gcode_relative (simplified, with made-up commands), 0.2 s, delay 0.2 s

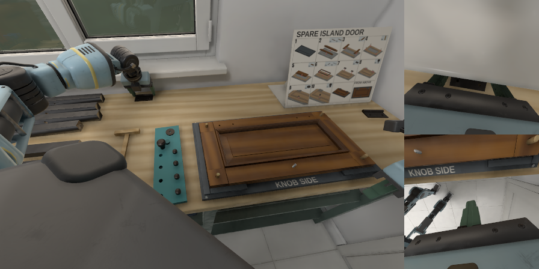R 522 -203 90, 0 1 -100, 78 -63 -1, 0. L 561 638 17, 29 25 -92, 65 -76 0, 84. Base. Head 34 49. Camera 195 44 439, 54 37 -75, 57 -82 0

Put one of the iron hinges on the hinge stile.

T2 G91 G1 X5.7 Y-10.3 Z11.8 A0.0 B0.0 C0.0 S73.6
